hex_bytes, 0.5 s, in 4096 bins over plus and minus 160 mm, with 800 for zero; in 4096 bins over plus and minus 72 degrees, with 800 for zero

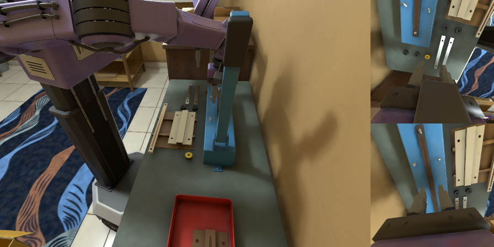R 107 399 562, -1 100 0, -99 -1 12, 31. L 66 358 758, 0 100 0, -99 0 11, 42. Base. Camera 524, -3 67 74, 100 4 0

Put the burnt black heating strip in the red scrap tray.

8037EB850800805810AA58008008008008008008D8800800800
